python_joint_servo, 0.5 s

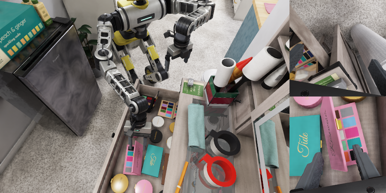R joints 91 29 -100 38 74 -64 -129, 694 -387 694, 42 -30 -86, -58 -82 0, 50. L joints 106 4 -84 69 -78 102 -113, 465 -27 825, 0 0 -100, 0 100 0, 110. Torso joints 137. Camera 895 -458 1397, -49 28 -83, 50 86 -1
right.servo_j([1.594, 0.508, -1.738, 0.672, 1.296, -1.121, -2.259])
right.gripper.move(0.050)
left.servo_j([1.842, 0.074, -1.475, 1.209, -1.355, 1.772, -1.972])
left.gripper.move(0.110)
torso.move(0.137)

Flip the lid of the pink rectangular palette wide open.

right.servo_j([1.560, 0.465, -1.724, 0.572, 1.305, -1.084, -2.309])
